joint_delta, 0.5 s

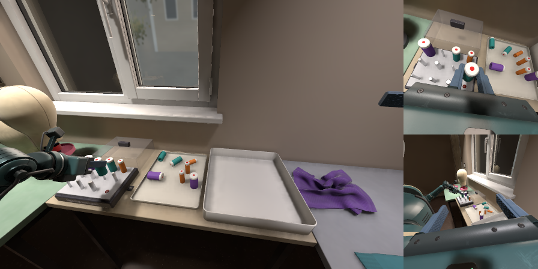R joints 14 52 67 138 -50 83 -4, 235 -274 430, 58 81 -7, 81 -57 17, 110. L joints 21 55 -5 122 -127 74 18, 513 315 172, 75 -18 -64, -24 -97 -1, 28. Torso joints 320. Base. Camera 119 -9 493, 86 -9 -50, -10 -99 0

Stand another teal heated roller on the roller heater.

L551467449451475494485473 B500500500
